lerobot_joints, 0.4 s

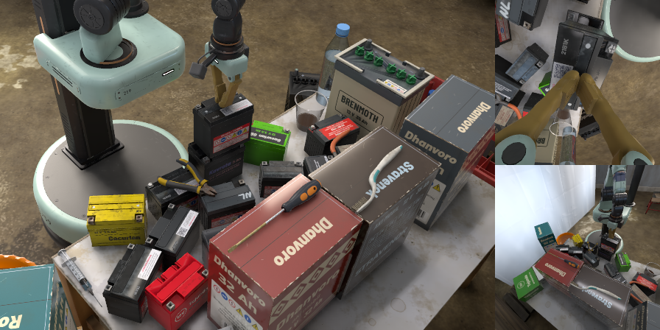R joints -28 19 118 0 44 126, 287 122 227, -1 0 -100, -99 15 1, 0. Torso joints 349. Camera 898 -480 915, -46 52 -72, 70 71 7
{"j1.pos": -28.1, "j2.pos": 18.8, "j3.pos": 117.7, "j4.pos": 0.3, "j5.pos": 43.8, "j6.pos": 126.4, "grip.pos": 0, "t1.pos": 349.3}

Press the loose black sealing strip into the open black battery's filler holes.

{"j1.pos": -28.6, "j2.pos": 20.9, "j3.pos": 118.5, "j4.pos": -0.3, "j5.pos": 41.0, "j6.pos": 127.3, "grip.pos": 0, "t1.pos": 349.2}
